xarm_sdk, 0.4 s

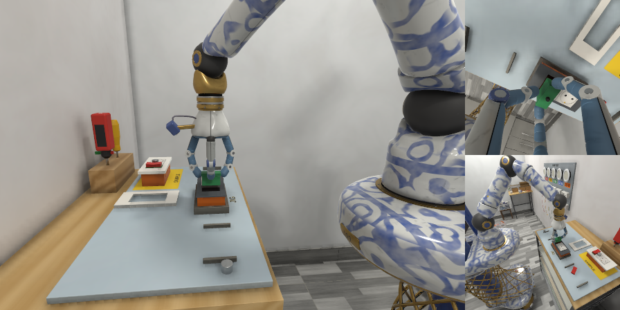R 478 -141 105, 1 0 -100, -2 -100 0, 34, tips 0 -15 142, 28 9 146, -29 10 146. Base. Camera 495 409 302, -12 -96 -27, -99 12 1
arm.set_servo_cartesian([478.4, -140.9, 105.3, -179.8, -0.4, -1.4])
arm.set_gripper_position(205)
arm.move_thumb(0.0, -14.7, 142.1)
arm.move_index(28.2, 9.3, 146.1)
arm.move_middle(-29.4, 10.0, 145.9)
base.move(0.0, 0.0, 0.0)

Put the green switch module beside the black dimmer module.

arm.set_servo_cartesian([478.4, -140.8, 103.1, -179.8, -0.3, -1.2])
arm.set_gripper_position(118)
arm.move_thumb(0.0, -14.0, 141.9)
arm.move_index(11.1, 6.4, 140.7)
arm.move_middle(-11.9, 6.8, 140.5)
base.move(-0.1, 0.1, 0.0)
